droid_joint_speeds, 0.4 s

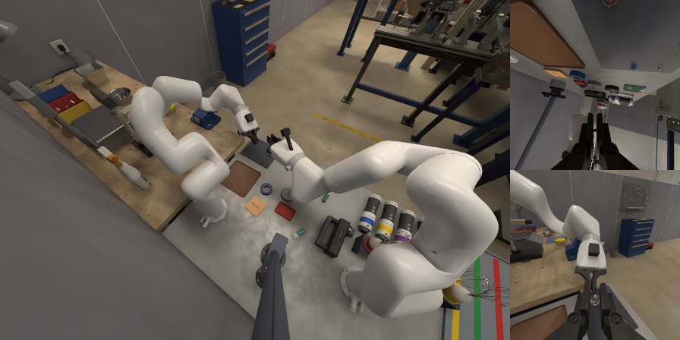R joints 34 28 28 136 4 -62 -14, 383 190 244, 52 84 -17, 85 -53 0, 13. L joints -76 51 68 113 1 83 72, 441 307 137, -44 -74 -51, 90 -40 -20, 3. Camera -98 31 794, 48 24 -84, 45 -89 0

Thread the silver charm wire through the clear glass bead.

[0.00, 0.00, 0.00, 0.00, 0.00, 0.00, 0.00, 1.00, 0.00, -0.01, 0.01, 0.01, 0.00, 0.00, -0.01, 1.00]
